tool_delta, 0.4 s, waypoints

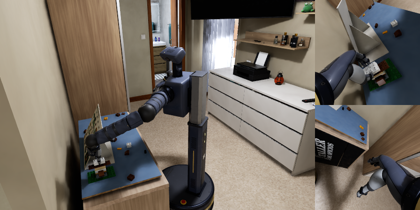R -7 747 1967, 0 100 0, -100 0 -1, 96, tips 15 -12 123, 21 106 124, 4 106 125, -13 107 122, -28 104 102. L -385 793 1042, 0 100 0, 36 0 -93, 25, tips 15 -25 124, 24 -65 125, 5 -65 126, -10 -43 56, -22 -42 51. Base. Camera 1681, -2 40 92, 100 5 0

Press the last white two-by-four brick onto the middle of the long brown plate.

R500500500t500500500i500500500m500500500r500500500 L499500507500500503485t504459482i497520492m500520490r500500500l501500500
